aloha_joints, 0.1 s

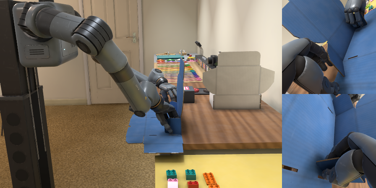R joints 69 51 -115 93 -21 -15 79, 549 -81 800, 38 -12 -92, 36 93 2, 0, tips 15 36 123, 24 50 122, 6 51 123, -13 52 119. L joints 17 50 -41 70 -39 40 75, 566 208 820, 25 -39 -89, -47 75 -46, 36, tips 16 -21 124, 26 -73 125, 6 -73 125, -15 -73 121. Torso joints 708. Base. Camera 511 -1220 1247, -7 97 -25, 100 6 -4
[0.289, 0.867, -0.718, 1.214, -0.686, 0.691, 1.305, 0.38, 0.016, -0.021, 0.124, 0.026, -0.073, 0.125, 0.006, -0.073, 0.125, -0.015, -0.073, 0.121, 1.210, 0.899, -2.013, 1.623, -0.364, -0.258, 1.374, 0.00, 0.015, 0.036, 0.123, 0.024, 0.050, 0.122, 0.006, 0.051, 0.123, -0.013, 0.052, 0.119, 0.708, 0.000, 0.000, 0.000]

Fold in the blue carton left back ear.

[0.233, 0.882, -0.709, 1.297, -0.694, 0.612, 1.332, 0.37, 0.016, -0.021, 0.124, 0.026, -0.072, 0.125, 0.006, -0.073, 0.124, -0.015, -0.072, 0.121, 1.177, 0.871, -2.002, 1.565, -0.367, -0.224, 1.374, 0.00, 0.019, 0.051, 0.119, 0.024, 0.045, 0.121, 0.006, 0.049, 0.122, -0.013, 0.054, 0.120, 0.707, 0.000, 0.000, 0.000]
